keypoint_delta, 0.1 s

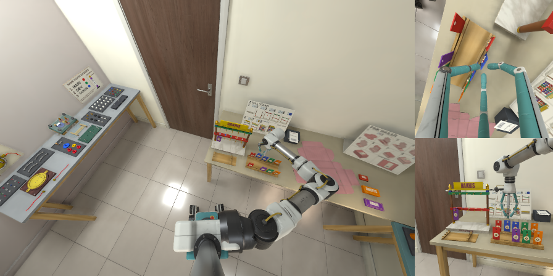R 460 1061 515, 1 100 5, 35 -5 94, 21, tips 0 -17 200, 15 8 200, -14 8 200. Base. Camera 1195, 0 85 53, 100 1 0

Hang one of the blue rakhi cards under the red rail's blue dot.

R508508500499499494502499502t500499500i500500500m500500500 B500500500
